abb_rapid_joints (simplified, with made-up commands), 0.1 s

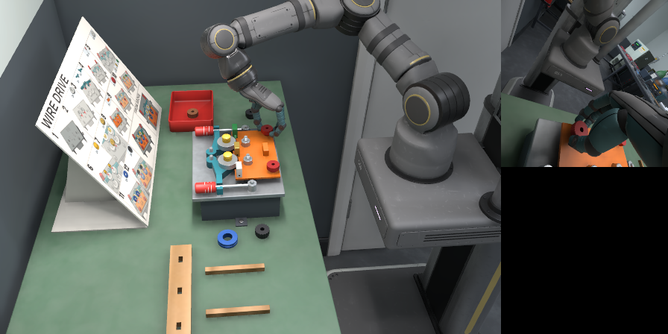R joints -118 -62 -96 89 -30 105 -121, 398 -44 927, 0 1 -100, -85 53 0, 18, tips 12 22 104, 20 52 105, 5 53 105. Torso joints 485. Base. Camera 507 832 1583, -6 -75 -66, -100 8 0
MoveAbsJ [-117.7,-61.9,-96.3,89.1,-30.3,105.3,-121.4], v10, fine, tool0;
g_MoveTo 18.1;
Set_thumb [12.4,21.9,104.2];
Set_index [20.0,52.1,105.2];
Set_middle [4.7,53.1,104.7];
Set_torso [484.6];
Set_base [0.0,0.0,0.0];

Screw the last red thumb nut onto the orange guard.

MoveAbsJ [-115.5,-61.3,-96.2,90.4,-28.4,102.1,-117.2], v100, fine, tool0;
g_MoveTo 3.3;
Set_thumb [14.0,39.2,99.2];
Set_index [18.5,45.3,102.7];
Set_middle [5.2,45.4,101.2];
Set_base [-0.1,0.1,0.0];
